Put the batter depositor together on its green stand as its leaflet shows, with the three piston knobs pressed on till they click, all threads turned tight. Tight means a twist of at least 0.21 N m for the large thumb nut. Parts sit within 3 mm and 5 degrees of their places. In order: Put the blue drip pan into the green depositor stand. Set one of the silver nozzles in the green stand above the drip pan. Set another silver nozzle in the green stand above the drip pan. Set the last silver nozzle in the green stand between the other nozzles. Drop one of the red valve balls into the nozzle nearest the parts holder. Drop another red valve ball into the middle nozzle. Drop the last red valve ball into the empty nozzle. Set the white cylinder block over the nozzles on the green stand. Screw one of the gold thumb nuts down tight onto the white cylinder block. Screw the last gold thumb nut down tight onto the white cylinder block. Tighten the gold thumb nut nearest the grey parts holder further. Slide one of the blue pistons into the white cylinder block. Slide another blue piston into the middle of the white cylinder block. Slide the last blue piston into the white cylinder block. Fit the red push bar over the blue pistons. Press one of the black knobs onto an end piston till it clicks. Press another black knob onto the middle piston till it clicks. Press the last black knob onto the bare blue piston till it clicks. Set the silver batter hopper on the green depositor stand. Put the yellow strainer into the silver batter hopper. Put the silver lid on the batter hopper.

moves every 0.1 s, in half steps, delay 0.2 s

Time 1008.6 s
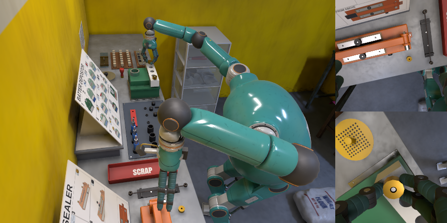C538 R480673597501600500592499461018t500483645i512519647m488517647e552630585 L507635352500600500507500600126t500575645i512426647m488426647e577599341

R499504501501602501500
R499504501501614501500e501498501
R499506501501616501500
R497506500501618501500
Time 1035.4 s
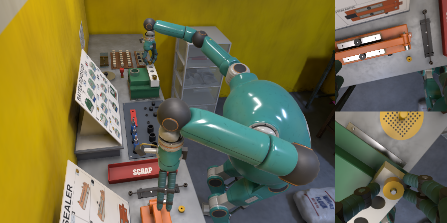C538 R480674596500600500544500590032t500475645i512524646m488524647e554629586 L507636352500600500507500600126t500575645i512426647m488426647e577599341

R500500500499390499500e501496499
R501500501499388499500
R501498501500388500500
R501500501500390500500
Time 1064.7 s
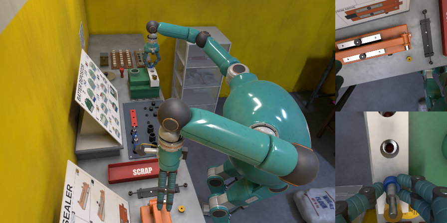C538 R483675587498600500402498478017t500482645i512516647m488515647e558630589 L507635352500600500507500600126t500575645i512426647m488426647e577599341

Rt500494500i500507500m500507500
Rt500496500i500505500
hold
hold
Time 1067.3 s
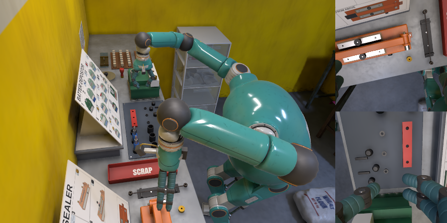C538 R477663504499600500402500480030t500476645i512523647m488523647e526624553 L507635352500600500507500600126t500575645i512426647m488426647e577599341

R489530376
R489532382e476508403
R492534394e484508412
R492534412e489514423
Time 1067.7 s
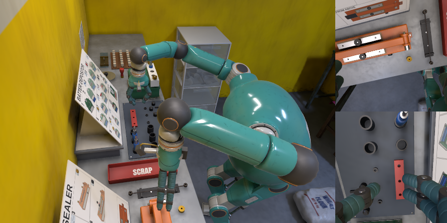C538 R475670473500600501402500481030t500476645i512523647m488523647e519627532 L507635352500600500507500600126t500575645i512426647m488426647e577599341

R494536432e493518439
R495532453
R497534470
R499526484
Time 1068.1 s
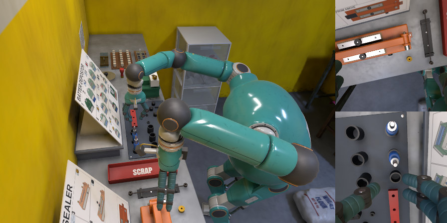C538 R474677458500600501402500481030t500476645i512523647m488523647e517630518 L507635352500600500507500600126t500575645i512426647m488426647e577599341

R500512494
hold
hold
hold
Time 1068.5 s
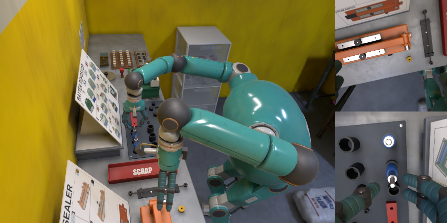C538 R474681455500600500402500481030t500476645i512523647m488523647e517632516 L507635352500600500507500600126t500575645i512426647m488426647e577599341

R499524501
R499546501501502499500
R500552500
R499542499
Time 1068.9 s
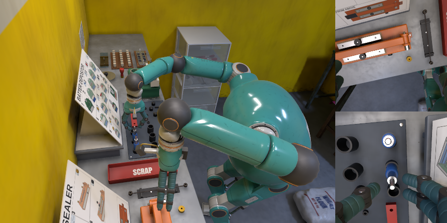C538 R473686456500600501402500482030t500476645i512523647m488523647e516634517 L507635352500600500507500600126t500575645i512426647m488426647e577599341

R500534500
R501526499
R500514500
R500504500
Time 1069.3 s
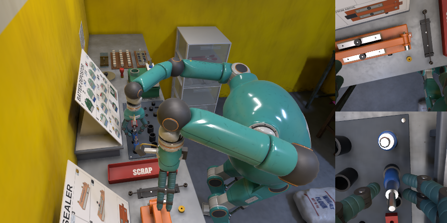C538 R473694456500600501402501482030t500476645i512523647m488523647e516639517 L507635352500600500507500600126t500575645i512426647m488426647e577599341

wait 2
Rt500505500i500495500m500494500
hold
Rt500505500i500495500
Rt500505500i500495500m500494500
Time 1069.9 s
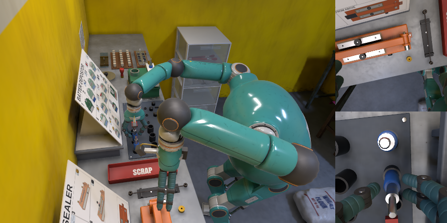C538 R473694456500600501402500482026t500479646i512521647m488521647e516639517 L507635352500600500507500600126t500575645i512426647m488426647e577599341

Rt500505500i500495500m500494500
Rt500500499i500499500m500494500
Rt500503499i500498499m500498499
Rt500507497i500495498m500496498
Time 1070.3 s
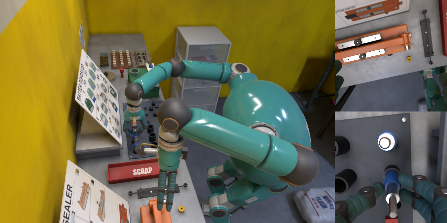C538 R473694456500600501402500482017t500482646i512517647m488516647e516639517 L507635352500600500507500600126t500575645i512426647m488426647e577599341

Rt500510497i500494498m500495498
Rm500495498
Ri500494498m500494498
hold
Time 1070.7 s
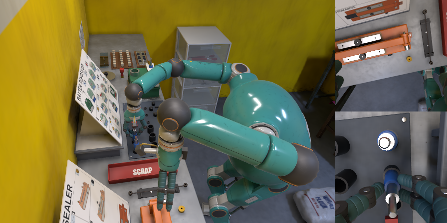C538 R473694456500600501402500482016t500483645i512517647m488515647e516639517 L507635352500600500507500600126t500575645i512426647m488426647e577599341

hold
R500484500
R500464500
R501446507e505464506
R502438520
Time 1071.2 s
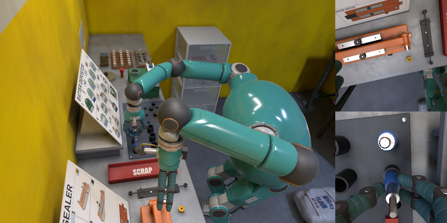C538 R473692456500600501402501482016t500483645i512517647m488515647e516637517 L507635352500600500507500600126t500575645i512426647m488426647e577599341

R505434553
R509436584499500499500t500509497i500493498
R511440609t500510496i500492497m500492497
R516450621t500511496i500491497
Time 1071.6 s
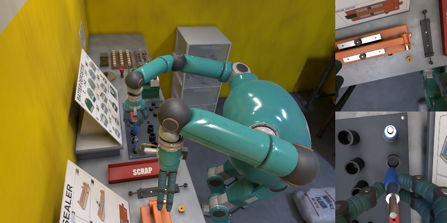C538 R474679464500600501402500482016t500483645i512517647m488515647e517630527 L507636352500600500507500600126t500575645i512426647m488426647e577599341

R518458625500498500500e532478606
R516460627e540480599
R515464628e544486592
R515470628500498497500e549490585
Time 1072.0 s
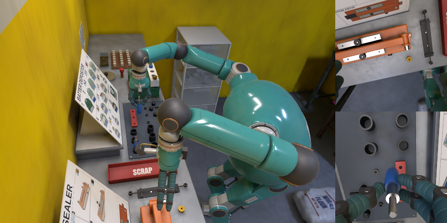C538 R477668490499600500402499481015t500484645i512516647m488515647e524625550 L507635352500600500507500600126t500575645i512426647m488426647e577598340

R515466628
R516472629
R516476629
R514476631501498499500
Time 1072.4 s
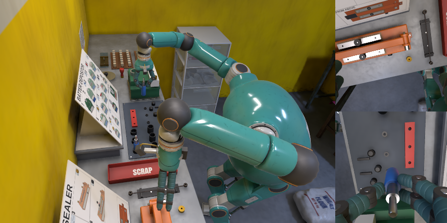C538 R480661518500600500402500480015t500484645i512516647m488515647e535624568 L507635352500600500507500600126t500575645i512426647m488426647e577599341

R514480631
R516482629e555492545
R516488624500498500500
R514494612
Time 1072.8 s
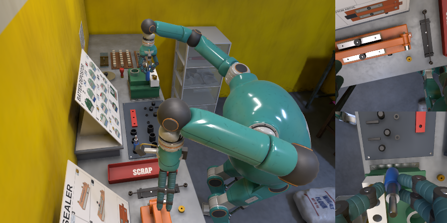C538 R483656546500600500402500479015t500484645i512516647m488515647e547623580 L507635352500600500507500600126t500575645i512426647m488426647e577599341

R512504592
R508510571
R505518550
R503522530
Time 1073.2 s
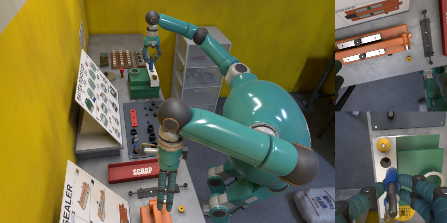C538 R485656569500600499402500478015t500484645i512516647m488515647e554624585 L507635352500600500507500600126t500575645i512426647m488426647e577599341

R502516514
hold
hold
hold
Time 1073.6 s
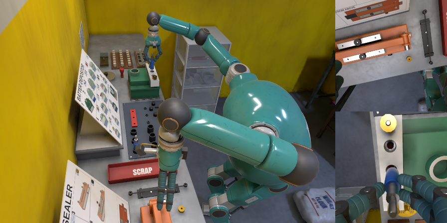C538 R486659575500600499402500478015t500484645i512516647m488515647e556625587 L507635352500600500507500600126t500575645i512426647m488426647e577599341

hold
hold
R499498499
hold
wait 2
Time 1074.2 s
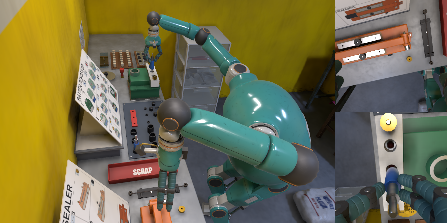C538 R486659575500600500402500478015t500484645i512516647m488515647e556625586 L507635352500600500507500600126t500575645i512426647m488426647e577599341

R500502500
R501506499501500499500
R503508500503500497500
R501510499
R500510500
R500510500
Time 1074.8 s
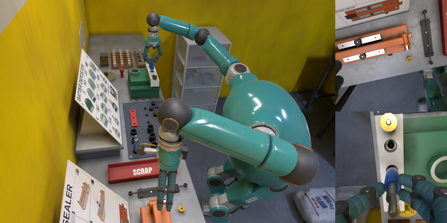C538 R486660575501600501402501478015t500484645i512516647m488515647e556626587 L507635352500600500507500600126t500575645i512426647m488426647e577599341

R500510500
R500510500
R500510500
R500510500
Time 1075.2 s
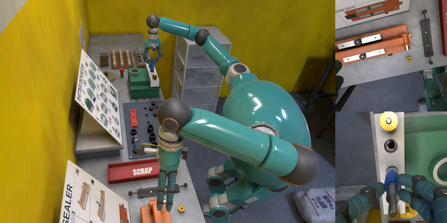C538 R486663575501600501402501478015t500484645i512516647m488515647e556627587 L507635352500600500507500600126t500575645i512426647m488426647e577599341

R500510500
R500510500
R500510500
R500510500
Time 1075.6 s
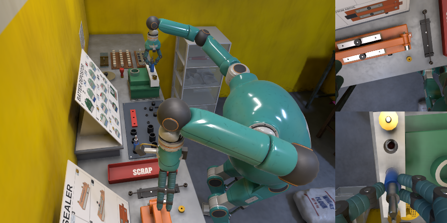C538 R486665575501600501402501478015t500484645i512516647m488515647e556627587 L507635352500600500507500600126t500575645i512426647m488426647e577599341

R500510500
R500510500
R500510500
R500510500
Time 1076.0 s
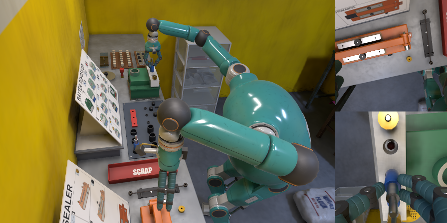C538 R486667575501600501402501478015t500484645i512516647m488515647e557628588 L507635352500600500507500600126t500575645i512426647m488426647e577599341

R500510500
R500510500
R500510500
R500510500
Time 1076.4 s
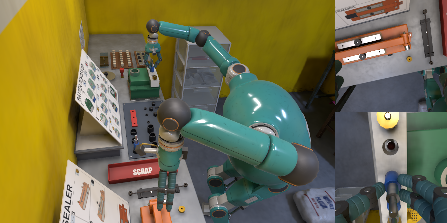C538 R486670575501600501402501478015t500484645i512516647m488515647e557629588 L507635352500600500507500600126t500575645i512426647m488426647e577599341

R500510500
R500510500
R500508500
R500506500
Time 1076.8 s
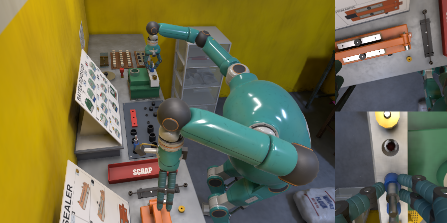C538 R486672575501600501402501478015t500484645i512516647m488515647e557630589 L507635352500600500507500600126t500575645i512426647m488426647e577599341

R500506500
R500506500
R500504500
hold
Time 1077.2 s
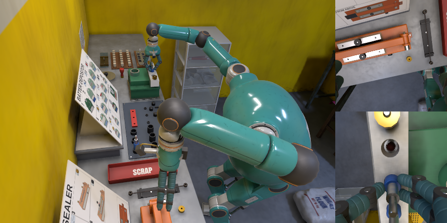C538 R486674575501600501402501478015t500484645i512516647m488515647e558630589 L507635352500600500507500600126t500575645i512426647m488426647e577599341

hold
R500500500t500508497i500493498m500494498
Rt500503499i500498499m500498499
Rt500499500i500501500m500501500
Rt500498500i500502500m500502500
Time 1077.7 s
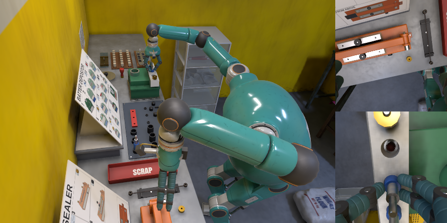C538 R486674575501600501402501478016t500483646i512517647m488515647e558630589 L507635352500600500507500600126t500575645i512426647m488426647e577599341

Rt500497500i500503500m500503500
Rt500496500i500504500m500504500
Rt500495500i500505500m500507500
Ri500503500m500505500
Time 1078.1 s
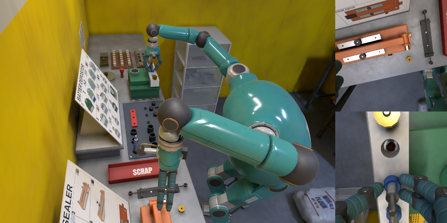C538 R486674575501600501402501478022t500480646i512520647m488518647e558630589 L507635352500600500507500600126t500575645i512426647m488426647e577599341

hold
hold
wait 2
R500496500
R500476500
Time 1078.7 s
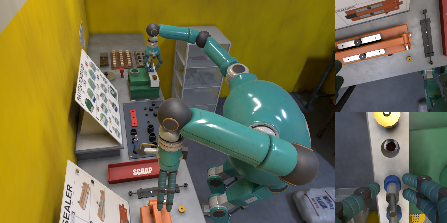C538 R486674575501600501402501478030t500476646i512523647m488523647e558630589 L507635352500600500507500600126t500575645i512426647m488426647e577599341

R500456497e496482493
R499438484e491472487
R499430466e481476482
R493444428e470484476
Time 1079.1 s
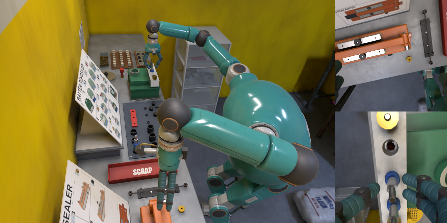C538 R486665574501600501402501478030t500476646i512523647m488523647e557627587 L507635352500600500507500600126t500575645i512426647m488426647e577599341

R489466393e462488470
R488484375500500500500e458490466
R488494369e458482460
R488502369500502500500e455484454
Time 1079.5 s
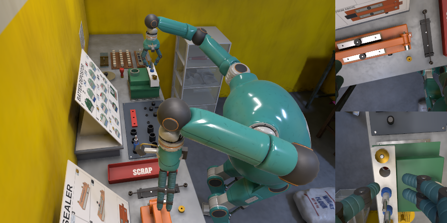C538 R484657553501600501402501478030t500476646i512523647m488523647e549623581 L507635352500600500507500600126t500575645i512426647m488426647e577599341

R490504371e454486450
R490512371e447496443
R488512372499502501500e447496437
R488516372e449496430
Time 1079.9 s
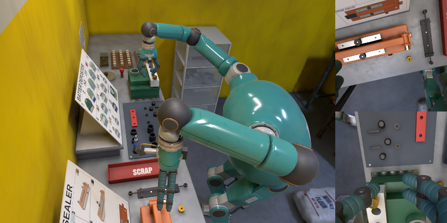C538 R483658525501600502402501479030t500476646i512523647m488523647e538620569 L507635352500600500507500600126t500575645i512426647m488426647e577599341

R488516372
R488518372499500501500
R488520372
R490522374
